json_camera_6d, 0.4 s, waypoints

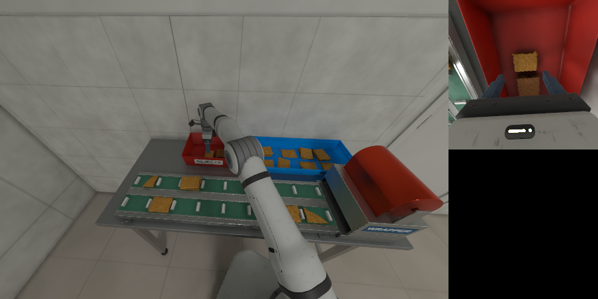R -86 -22 870, 0 73 68, 7 -68 73, 82. Base. Head 29 44. Camera 686, 0 -72 -69
{"arm": {"position": [-0.086, -0.022, 0.870], "rotation": [-0.998, -0.048, 0.051, 0.070, -0.683, 0.727], "gripper": 0.082}, "base": [0.000, 0.000, 0.000], "head": [0.514, 0.761]}

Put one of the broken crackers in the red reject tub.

{"arm": {"position": [-0.020, -0.013, 0.803], "rotation": [-0.997, -0.049, 0.052, 0.071, -0.685, 0.725], "gripper": 0.082}, "base": [0.001, 0.000, 0.000], "head": [0.514, 0.761]}
